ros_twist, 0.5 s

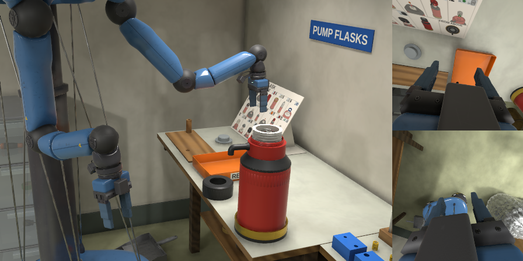R 412 -303 115, 17 -3 -99, -15 -99 0, 60. L 510 572 224, 6 4 -100, 72 -70 2, 83. Base. Camera 1055 -1155 735, -41 85 -33, 90 44 2

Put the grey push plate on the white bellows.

right_twist: {linear: {x: 0.000, y: 0.000, z: 0.000}, angular: {x: 0.00, y: 0.00, z: 0.00}}
right_gripper: {position: 0.060}
left_twist: {linear: {x: -0.174, y: 0.101, z: -0.133}, angular: {x: -0.04, y: 0.06, z: 0.34}}
left_gripper: {position: 0.083}
cmd_vel: {linear: {x: 0.000, y: 0.000}, angular: {z: 0.000}}
